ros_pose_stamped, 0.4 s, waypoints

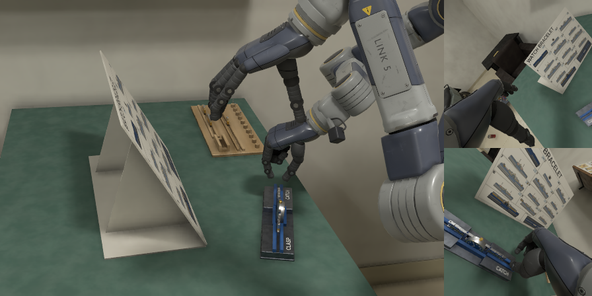R 415 -6 68, 10 -12 -99, 100 4 9, 7, tips 15 31 125, 15 62 126, 6 43 74, -10 40 66, -21 39 59. L 437 322 341, 0 0 -100, -100 0 0, 96, tips 15 12 123, 21 -106 124, 4 -106 125, -13 -107 122, -28 -104 102. Base. Camera 370 1132 676, 13 -89 -44, -99 -16 3
right_pose: {position: {x: 0.4150, y: -0.0057, z: 0.0676}, orientation: {x: 0.693, y: 0.717, z: -0.011, w: 0.078}}
right_gripper: {position: 0.0070}
right_thumb: {thumb_x: 0.0151, thumb_y: 0.0309, thumb_z: 0.1248}
right_index: {index_x: 0.0153, index_y: 0.0623, index_z: 0.1256}
right_middle: {middle_x: 0.0062, middle_y: 0.0434, middle_z: 0.0742}
right_ring: {ring_x: -0.0101, ring_y: 0.0402, ring_z: 0.0657}
right_little: {little_x: -0.0215, little_y: 0.0387, little_z: 0.0592}
left_pose: {position: {x: 0.4371, y: 0.3221, z: 0.3412}, orientation: {x: 0.707, y: -0.707, z: 0.002, w: 0.000}}
left_gripper: {position: 0.0960}
left_thumb: {thumb_x: 0.0150, thumb_y: 0.0120, thumb_z: 0.1231}
left_index: {index_x: 0.0211, index_y: -0.1057, index_z: 0.1242}
left_middle: {middle_x: 0.0040, middle_y: -0.1062, middle_z: 0.1253}
left_ring: {ring_x: -0.0125, ring_y: -0.1069, ring_z: 0.1215}
left_little: {little_x: -0.0281, little_y: -0.1044, little_z: 0.1022}
base: {forward: 0.0000, left: 0.0000, turn_left: 0.000}

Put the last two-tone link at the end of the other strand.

right_pose: {position: {x: 0.4825, y: -0.1537, z: 0.0813}, orientation: {x: 0.637, y: 0.762, z: -0.056, w: 0.107}}
right_gripper: {position: 0.0073}
right_thumb: {thumb_x: 0.0152, thumb_y: 0.0307, thumb_z: 0.1249}
right_index: {index_x: 0.0153, index_y: 0.0622, index_z: 0.1255}
right_middle: {middle_x: 0.0058, middle_y: 0.0437, middle_z: 0.0738}
right_ring: {ring_x: -0.0102, ring_y: 0.0407, ring_z: 0.0656}
right_little: {little_x: -0.0207, little_y: 0.0388, little_z: 0.0584}
left_pose: {position: {x: 0.4372, y: 0.3212, z: 0.3414}, orientation: {x: 0.707, y: -0.707, z: 0.001, w: 0.000}}
base: {forward: 0.0001, left: 0.0000, turn_left: 0.000}
